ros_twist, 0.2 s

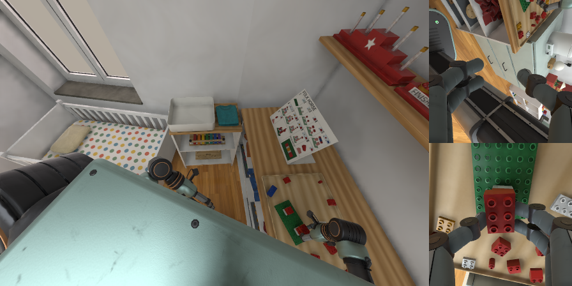R 289 -363 87, 0 0 -100, 75 -66 0, 25, tips 0 -22 145, 12 21 146, -12 21 146. L 192 93 272, -10 -72 -68, -3 -68 73, 39, tips 0 29 146, 12 -28 147, -12 -28 147. Base. Camera 115 27 868, 50 21 -84, 39 -92 0

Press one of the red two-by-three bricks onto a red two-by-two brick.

right_twist: {linear: {x: 0.034, y: 0.012, z: -0.017}, angular: {x: -0.01, y: 0.01, z: -0.30}}
right_gripper: {position: 0.011}
right_thumb: {thumb_x: 0.000, thumb_y: 0.000, thumb_z: 0.000}
right_index: {index_x: 0.000, index_y: 0.000, index_z: 0.000}
right_middle: {middle_x: 0.000, middle_y: 0.000, middle_z: 0.000}
left_twist: {linear: {x: 0.002, y: 0.001, z: 0.000}, angular: {x: 0.00, y: 0.00, z: 0.00}}
left_gripper: {position: 0.039}
left_thumb: {thumb_x: 0.000, thumb_y: 0.000, thumb_z: 0.000}
left_index: {index_x: 0.000, index_y: 0.000, index_z: 0.000}
left_middle: {middle_x: 0.000, middle_y: 0.000, middle_z: 0.000}
cmd_vel: {linear: {x: 0.000, y: 0.000}, angular: {z: 0.00}}
